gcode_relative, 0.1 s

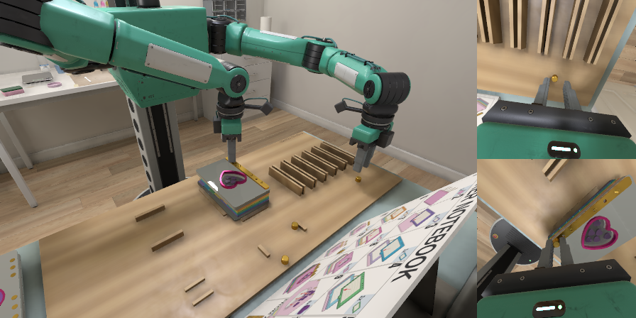R 514 -7 74, 0 0 -100, 83 -56 0, 13. L 747 257 59, 0 0 -100, -1 100 0, 27. Base. Camera 996 -348 449, -67 50 -55, 60 80 0

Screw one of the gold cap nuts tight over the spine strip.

T1 G91 G1 X0.8 Y0.3 Z0.0 A0.3 B-0.5 C-12.1 S0.5
